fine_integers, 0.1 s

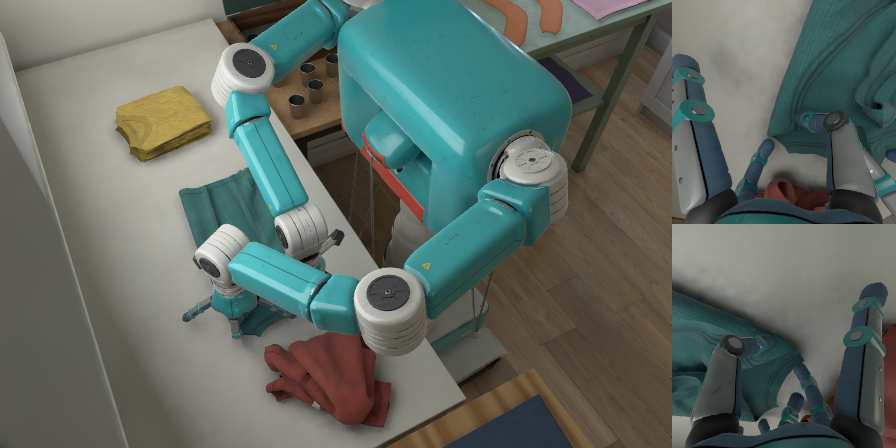R 380 113 800, 0 0 -100, 49 87 0, 37, tips 0 -25 123, 92 0 112, 0 26 123, -96 0 109. L 507 93 801, 0 0 -100, -48 -88 0, 37, tips 0 25 123, 96 0 109, 0 -25 123, -96 0 108. Base. Camera 645 654 1799, -32 -52 -79, -86 51 1
37956,11254,80009,-7954,-30370,11,3728,0,-2518,12337,9204,0,11217,0,2550,12316,-9595,0,10872,50712,9320,80086,30426,-7806,32,3692,0,2532,12319,9590,0,10874,0,-2501,12272,-9622,0,10837,0,0,0

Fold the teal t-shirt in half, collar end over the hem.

38014,11268,79325,-8209,-30291,14,3742,0,-2581,12313,9521,0,10913,0,2573,12287,-9624,0,10846,50749,9151,79321,30347,-8061,86,3677,0,2601,12306,9619,0,10848,0,-2490,12277,-9651,0,10812,-1,-3,5
